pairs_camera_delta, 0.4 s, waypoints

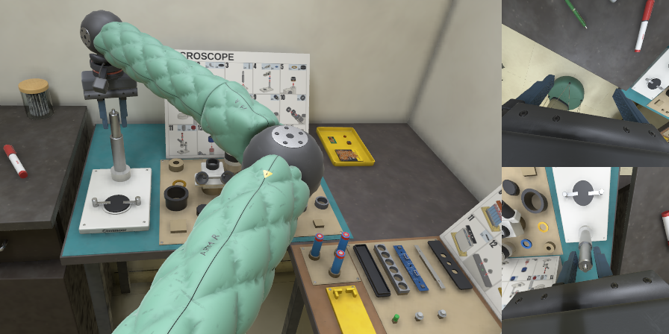R -318 -105 946, -9 80 59, -94 13 -32, 30. L -619 -55 697, -9 80 59, 90 -19 40, 110. Camera 680, 10 -80 -59

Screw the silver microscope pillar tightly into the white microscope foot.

R: position x=+0 y=+0 z=+0 rotation rx=-0.2 ry=+0.9 rz=+0.6 grip=-30 | L: position x=+0 y=+0 z=+0
